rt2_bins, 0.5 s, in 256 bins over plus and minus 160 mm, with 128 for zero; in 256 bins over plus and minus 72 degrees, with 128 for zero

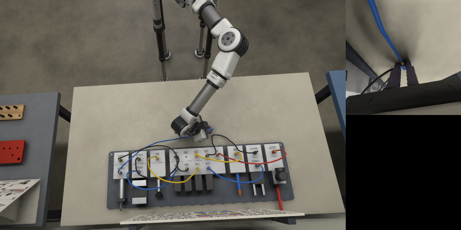R 787 66 16, -14 56 -82, -97 -23 0, 14. Base. Camera 1089 -66 1110, -33 -3 -94, 5 100 -4

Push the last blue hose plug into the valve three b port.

0 130 128 158 122 126 134 254 128 128 128
